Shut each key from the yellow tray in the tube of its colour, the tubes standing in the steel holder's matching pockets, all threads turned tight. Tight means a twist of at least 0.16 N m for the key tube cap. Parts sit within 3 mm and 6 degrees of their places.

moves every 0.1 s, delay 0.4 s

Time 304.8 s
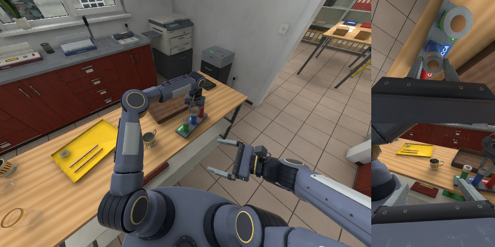C550 R526612304418536544543488590110e575536222 L513642388501600500404501528044e452578338

L500497499501499500500
L500484499501495500500
L495471498501488500500
L476469493503472500500
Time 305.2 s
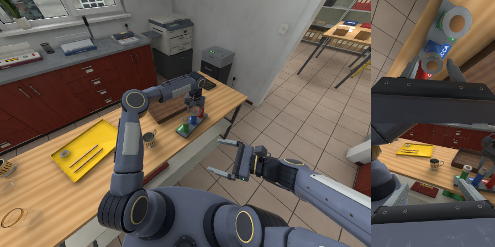C550 R527612304418536544543488590110e575536222 L513642388500600500404501529061e452578338

L454477487505457500500e459469478
L439486483507451499500e449466470
L435491482508451499500e450466463
L435495481508453498500
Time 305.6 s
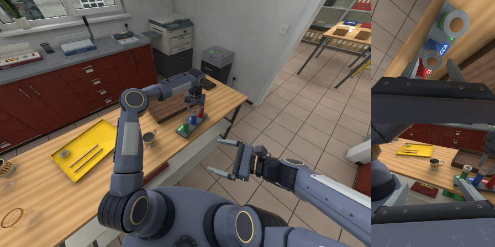C550 R526612304418536544543488590110e575536222 L512636387500600501402500521061e452575336

L435496481509454496500
L435497481509455495500
L435497481509455494500
L434498481509455493500
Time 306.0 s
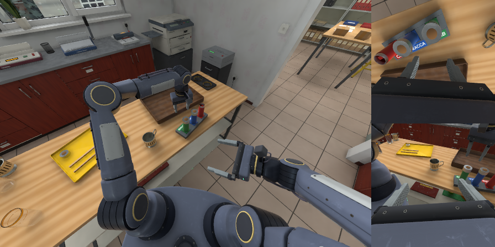C550 R527611304418536544543488590110e575536222 L491629382498599510409502458061e434561325

L436498482508456492500
L435499481507456490500
L434500480507456489500
L435502480506456489500
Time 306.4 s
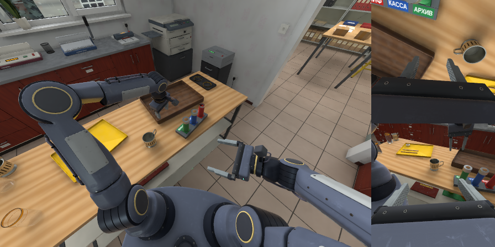C550 R527611304418536544543488590110e575536222 L463628374494598521455516412061e420548303

L435503480505456488500
L436503480504457488500
L435504479504456488503
L435505479503456487500
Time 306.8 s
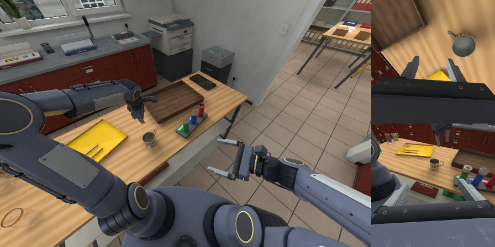C550 R527611304418536544543488590110e576536222 L437628367492596527517528406061e418540284

L436506479501457487500
L436507479500457487500
L437508479498457488500
L436509478497455488500
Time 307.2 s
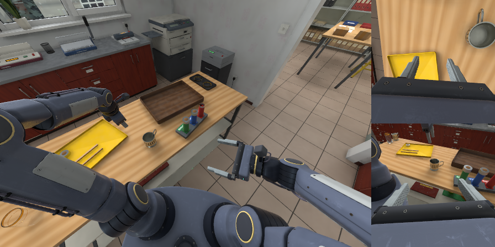C550 R527611304418536544543488590110e576536222 L410630359491596528574525437061e419537274

L438510479496456489500e478515513
L439511478496456491500
L438512478495455491503
L442512480496456492500
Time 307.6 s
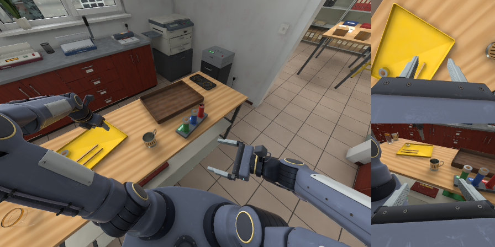C550 R527611304418536544543488590110e576536222 L383633351493597523599508495064e416538275

L443515480495455494500
L445518480495454495500
L448522482495453496500
L454529484496452497500
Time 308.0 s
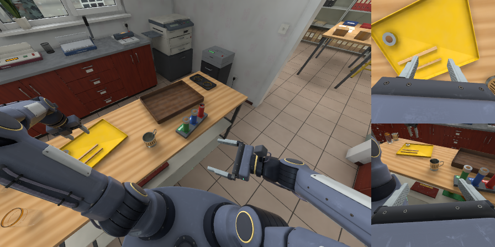C550 R527611304418536544543488590110e576536222 L358638342496599513583496556064e407546281

L465534488496455498500
L480535492498463499500
L493531496499473500500
L500518499500485501500
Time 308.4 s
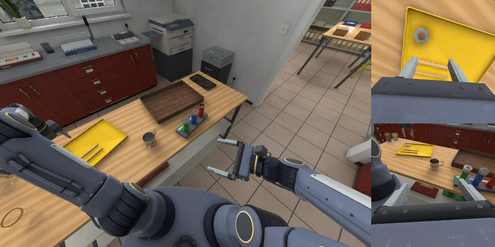C550 R527611304418536544543488590110e576536222 L334645334499600504530496595067e395559290

hold
L501500500
hold
hold
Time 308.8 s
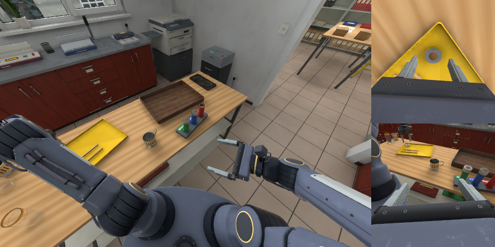C550 R527611304418536544543488590110e576536222 L325660331501600500477500597067e388572296

hold
L502498499
hold
hold
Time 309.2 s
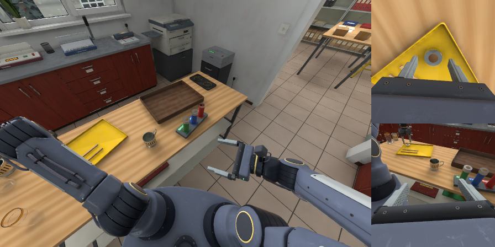C550 R527611304418536544543488590110e576536222 L325661331500600500472500596067e388572296

hold
L501505500
L501511500
L501513499
L500511499
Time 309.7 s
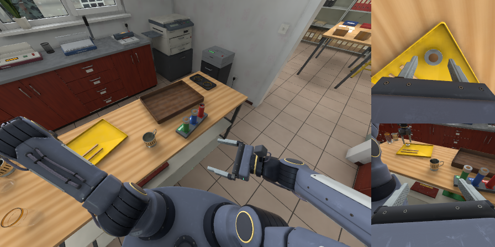C550 R527611304418536544543488590110e576536222 L325661331500600500473500596067e388572296

L501510499
L501509500
L501505499
hold
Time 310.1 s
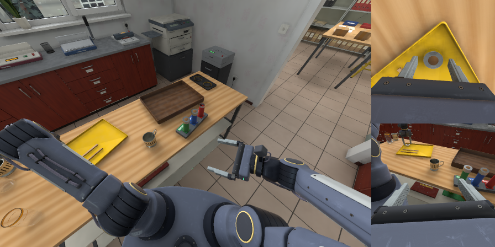C550 R527611304418536544543488590110e576536222 L325666331500600500473500596067e388574297

hold
hold
L501499500501500500460
L501499500501500500460
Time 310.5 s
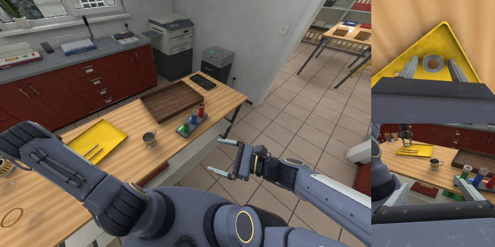C550 R527611304418536544543488590110e576536222 L325669331500600500473500596067e387576297

L501499499500500501460
L501499499500500501460
L501499500500500500460
L500499500500500500490
L500491499500500500490
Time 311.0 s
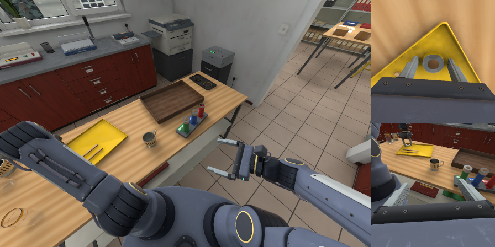C550 R527611304418536544543488590110e576536222 L325669331500600501473499596058e387576297

L501477499501500500490e502489493
L504461500502499499500
L510448502503497499500
L524449506504496498500
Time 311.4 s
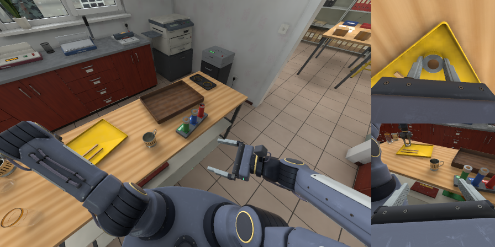C550 R527611304418536544543488590110e576536222 L325669331500600500473500596044e387575297

L541459510504496498500
L554471513504496498500
L560477515504496498500
L562481515503497498500
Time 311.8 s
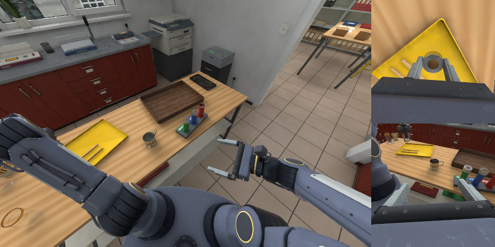C550 R527611304418536544543488590110e576536222 L328653332500600504470497595044e390568294

L563484515503497498500
L563486515503497498500
L562487515503496498500
L562488515503496498500
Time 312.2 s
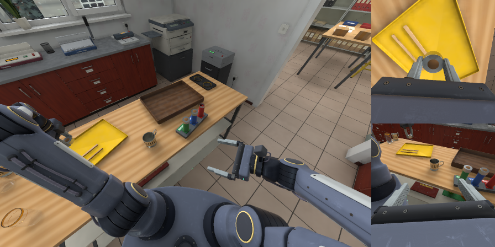C550 R527611304418536544543488590110e576536222 L349641337503600509464492593044e402552289

L562488515503497498500
L562489515503497498500
L563490515502497498500
L562491514502497498500
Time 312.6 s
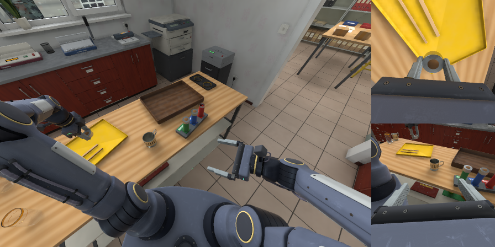C550 R527611304418536544543488590110e576536222 L375636344504599514459489591044e414542282

L563491514503497498500
L563492514504496498500
L565493514503496498500
L563494513503497498500
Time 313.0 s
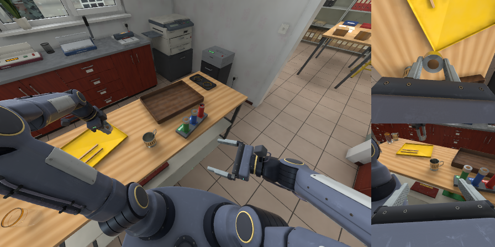C550 R527611304418536544543488590110e576536222 L401632350506598517455487588044e420537276

L564495512503497497500
L565496512504496497500
L563498512503496497500
L564498512503497498500e505504523
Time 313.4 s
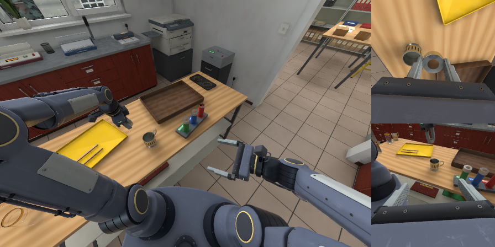C550 R527611304418536544543488590110e576536222 L426629356506597522450484585044e423535274

L564498512503497497500e507504527
L564499512504497497500e512504528
L563499511504497497500
L556499509503497498500
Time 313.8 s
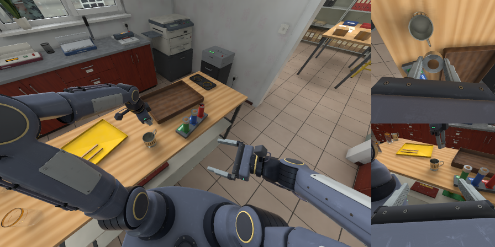C550 R527611304418536544543488590110e575536222 L453628361508596526446482582044e425536279

L542498507502497498500e521501518
L526499504e519499508
L511499501
L502499500
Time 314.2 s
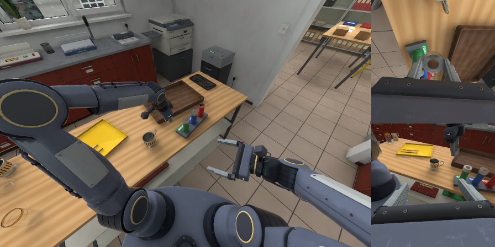C550 R527611304418536544543488590110e575536222 L479628366510595531442480579044e430537290

hold
hold
hold
hold
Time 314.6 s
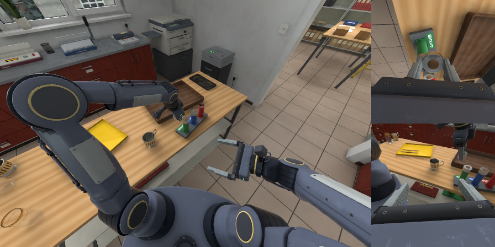C550 R527611304418536544543488590110e575536222 L488627368510594532440480577044e437538295

L498500498
hold
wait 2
B503498500
B510491500
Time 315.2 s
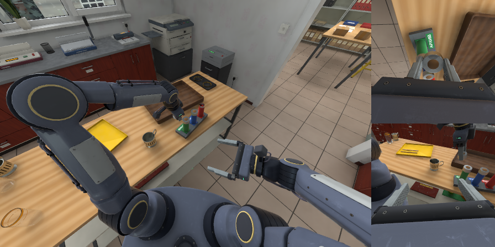C550 R527611304418536544543488590110e575536222 L488628368510594532440480577044e437538295

B521482501
B532472501
B540465501
L502500501 B544461501
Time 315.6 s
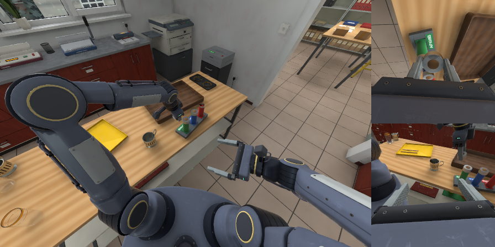C550 R527611304418536544543488590110e576536222 L488628368511594532440480577044e437538295

B547459502
B546460501
B543463501
B535469501
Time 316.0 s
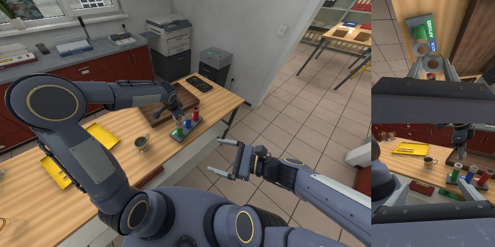C550 R527611304418536544543488590110e576536222 L488628368511594532440480577044e437538295

B527477501
B516486500
hold
hold
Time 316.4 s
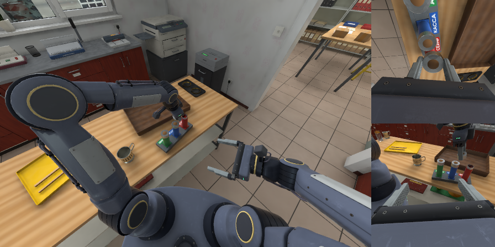C550 R526611304418536544543488590110e575536222 L487628368510594532440480578044e436538294

hold
hold
hold
hold
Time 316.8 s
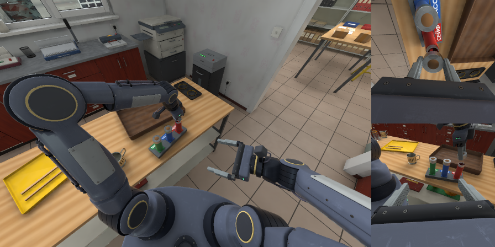C550 R526611304418536544543488590110e575536221 L487628367510594532440480577044e436537294

hold
L500502501495500502500
L501506504488500504500
L503511507482500505500
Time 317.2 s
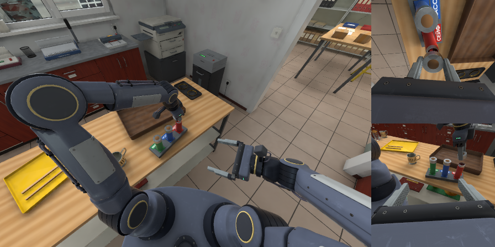C550 R527611304418536544543488590110e575536222 L488628368510594532440480577044e436538295

L503514507480500506500
L502516505484500506500
L501516503489500504500
L500510501494500502500
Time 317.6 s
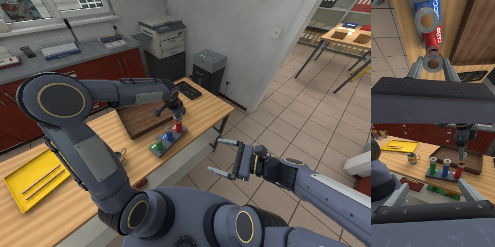C550 R527611304418536544543488590110e575536222 L488629369508597525440485579044e438539299

hold
hold
hold
L500504499
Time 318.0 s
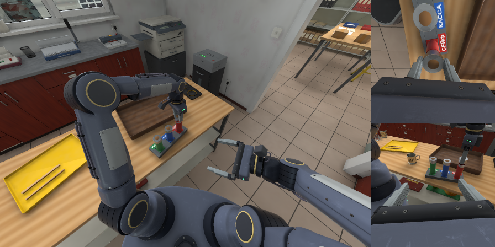C550 R527611304418536544543488590110e575536222 L489635371500600502441499581044e445546312

L501508499
L501510499
L500507499
L499504499
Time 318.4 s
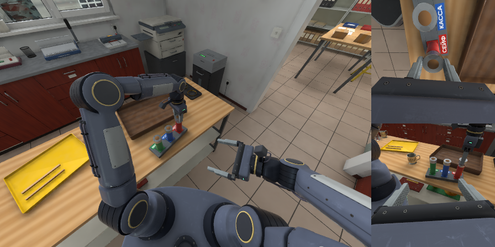C550 R527611304418536544543488590110e575536222 L489636371500600500441500581044e446547313

hold
hold
hold
hold
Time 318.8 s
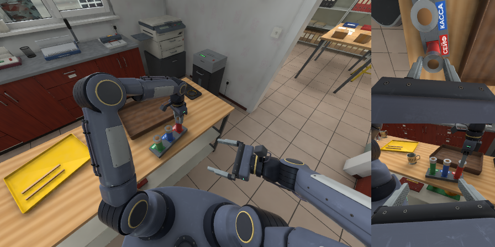C550 R527611304418536544543488590110e575536222 L489640371500600500441500581044e446548314

L499501499501510500500
L499502499501529500500
L499502499500543500500
L499503499500548500500
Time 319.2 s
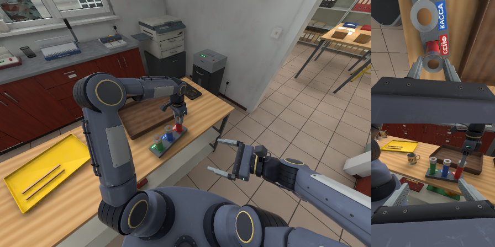C550 R527611304418536544543488590110e575536222 L489640371500600500441500581044e446548315

L499503499500548500500
L499503499500549500500
L499502499500549500500
L499502499500548501500
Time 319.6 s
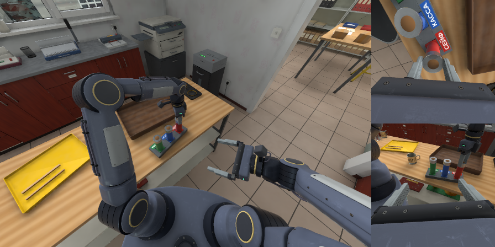C550 R527611304418536544543488590110e575536222 L489640371500600500480500598044e444549315

L499503499501550501500
L498503499500549500500
L498503499500550500500
L498503499500549501500
